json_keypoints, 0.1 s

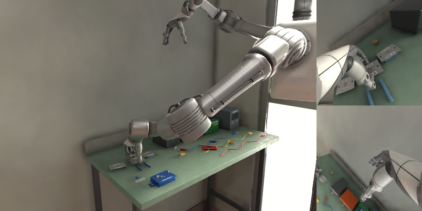R 619 11 563, 0 0 -100, 100 0 0, 104, tips 9 -10 133, 25 112 135, 7 113 135, -11 113 131. L 653 313 7, -4 -11 -99, -93 38 -1, 23, tips 15 -23 122, 17 -78 123, 6 -47 80, -11 -43 71. Camera -36 1087 522, 57 -79 -23, -82 -58 -2
{"right": {"points": [619.3, 10.8, 683.1, 557.1, 10.5, 563.2, 680.8, 10.6, 562.9], "thumb": [8.8, -9.9, 133.1], "index": [24.9, 112.2, 134.9], "middle": [6.5, 112.7, 135.3], "ring": [-11.4, 113.1, 131.4]}, "left": {"points": [657.3, 326.8, 126.5, 632.9, 321.6, 7.1, 673.1, 305.2, 7.5], "thumb": [15.1, -22.7, 122.1], "index": [17.1, -78.1, 123.4], "middle": [6.2, -46.8, 79.7], "ring": [-10.7, -43.4, 71.2]}}

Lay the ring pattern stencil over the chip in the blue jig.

{"right": {"points": [619.2, 10.7, 683.1, 557.1, 10.6, 563.2, 680.8, 10.7, 563.0]}, "left": {"points": [658.9, 326.7, 126.9, 636.8, 320.5, 7.6, 672.2, 306.0, 7.9], "thumb": [15.6, -26.6, 122.1], "index": [17.5, -73.3, 123.4], "middle": [6.2, -46.8, 79.8], "ring": [-10.6, -43.4, 71.3]}}
